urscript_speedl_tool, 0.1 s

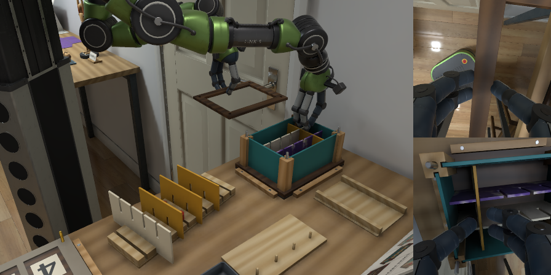R 256 448 872, -10 99 -8, -79 -13 -60, 12, tips 0 -15 146, 12 14 147, -12 14 147. L 47 424 1057, 0 100 0, 61 0 -79, 17, tips 0 18 145, 12 -16 147, -12 -16 146. Base. Camera 566, -1 49 87, 100 2 0

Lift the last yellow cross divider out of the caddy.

speedl(in_tool([-0.001, 0.005, -0.002, 0.00, 0.00, 0.00]), a=5) # right
rq_move(231) # right
set_thumb([0.000, 0.000, 0.000]) # right
set_index([0.000, 0.000, 0.000]) # right
set_middle([0.000, 0.000, 0.000]) # right
speedl(in_tool([-0.005, -0.001, -0.002, 0.00, 0.00, 0.00]), a=5) # left
rq_move(251) # left
set_thumb([0.000, 0.000, 0.000]) # left
set_index([0.000, 0.000, 0.000]) # left
set_middle([0.000, 0.000, 0.000]) # left
set_base([0.000, 0.000, 0.00])
